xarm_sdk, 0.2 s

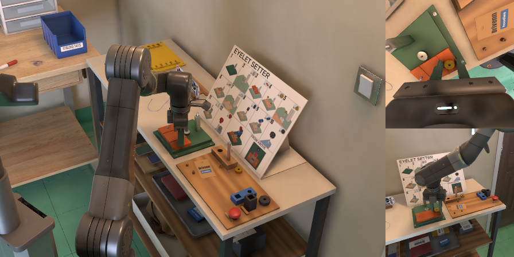R 595 195 48, 0 0 -100, -77 -64 0, 33. Base. Camera -493 -709 1136, 63 50 -59, 62 -79 0
arm.set_servo_cartesian([595.2, 194.7, 48.3, -179.8, 0.1, -50.1])
arm.set_gripper_position(257)
base.move(0.0, 0.0, 0.0)

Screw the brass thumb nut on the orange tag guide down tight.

arm.set_servo_cartesian([595.0, 194.5, 48.5, -179.9, 0.2, -23.1])
base.move(-0.1, -0.1, 0.0)
